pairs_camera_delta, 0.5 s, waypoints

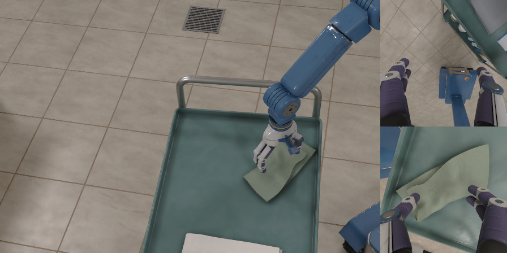R 244 85 1739, 8 63 77, -90 38 -22, 94, tips 0 -56 146, 12 55 147, -12 54 147. L 453 434 1469, 8 64 77, -52 -63 57, 126, tips 0 75 145, 12 -74 147, -12 -74 147. Camera 2261, -7 -64 -77

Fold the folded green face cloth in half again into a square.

R: position x=+2 y=+15 z=+18 rotation rx=+0.4 ry=+1.1 rz=-0.3 grip=+1 thumb thumb_x=+0 thumb_y=+0 thumb_z=+0 index index_x=+0 index_y=+0 index_z=+0 middle middle_x=+0 middle_y=+0 middle_z=+0 | L: position x=+0 y=+1 z=+0 rotation rx=-0.1 ry=+0.0 rz=+0.0
